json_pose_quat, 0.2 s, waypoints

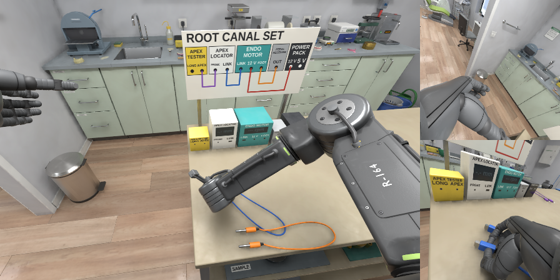R 519 -78 3, 33 28 -90, 64 -77 0, 0, tips 15 29 90, 17 46 92, 5 37 57, -8 33 52, -17 33 47. L 443 208 411, 76 -45 -47, -33 -89 32, 81, tips 13 10 103, 18 -89 104, 3 -89 105, -11 -90 102, -24 -88 86. Base. Head -7 41. Camera 137 -10 553, 74 -10 -66, -13 -99 0
{"right": {"position": [0.519, -0.078, 0.003], "rotation": [0.074, -0.916, -0.334, -0.209], "gripper": 0.000, "thumb": [0.015, 0.029, 0.090], "index": [0.017, 0.046, 0.092], "middle": [0.005, 0.037, 0.057], "ring": [-0.008, 0.033, 0.052], "little": [-0.017, 0.033, 0.047]}, "left": {"position": [0.443, 0.208, 0.411], "rotation": [0.226, 0.855, -0.069, 0.462], "gripper": 0.081, "thumb": [0.013, 0.010, 0.103], "index": [0.018, -0.089, 0.104], "middle": [0.003, -0.089, 0.105], "ring": [-0.011, -0.090, 0.102], "little": [-0.024, -0.088, 0.086]}, "base": [0.000, 0.000, 0.000], "head": [-0.130, 0.720]}

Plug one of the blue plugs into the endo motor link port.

{"right": {"position": [0.518, -0.077, 0.003], "thumb": [0.016, 0.040, 0.084], "index": [0.018, 0.035, 0.085], "middle": [0.005, 0.037, 0.054], "ring": [-0.008, 0.033, 0.050], "little": [-0.017, 0.033, 0.045]}}
